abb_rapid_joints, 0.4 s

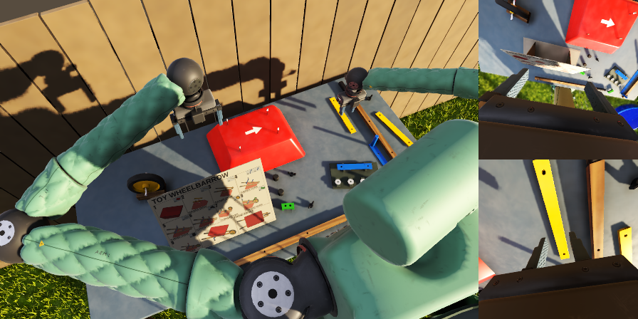R joints 66 58 -93 94 -105 67 -139, 746 -418 59, 0 0 -100, -3 -100 0, 42. L joints 97 60 -83 128 101 -98 69, 591 248 508, 0 0 -100, 0 -100 0, 110. Torso joints 792. Base. Camera -5 283 1303, 49 -11 -87, -35 -93 -8
T_ROB_R: MoveAbsJ [66.2,58.0,-93.3,94.0,-105.4,67.2,-139.0], vmax, fine, tool0;
T_ROB_R: g_MoveTo 42.2;
T_ROB_L: MoveAbsJ [96.8,60.4,-82.6,128.1,100.5,-98.2,68.7], vmax, fine, tool0;
T_ROB_L: g_MoveTo 110.0;
Set_torso [792.2];
Set_base [0.0,0.0,0.0];

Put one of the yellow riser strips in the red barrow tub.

T_ROB_R: MoveAbsJ [65.1,57.1,-93.5,92.6,-105.9,66.0,-139.3], vmax, fine, tool0;
